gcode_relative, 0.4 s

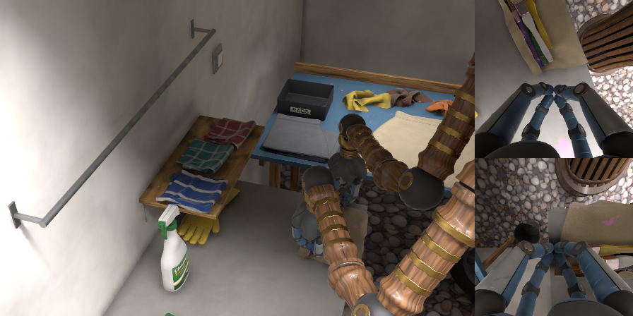R 441 -335 931, 0 2 -100, 72 70 2, 8, tips 0 -14 179, 14 0 179, 0 14 179, -14 0 179. L 466 1 1019, 0 -21 -98, -94 -33 7, 8, tips 0 14 179, 14 0 179, 0 -14 179, -14 0 179. Base. Camera 279 1205 2206, 27 -76 -59, -95 -32 -1

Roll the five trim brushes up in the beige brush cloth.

T1 G91 G1 X-0.5 Y9.7 Z0.5 A0.0 B0.0 C0.0 S8.5
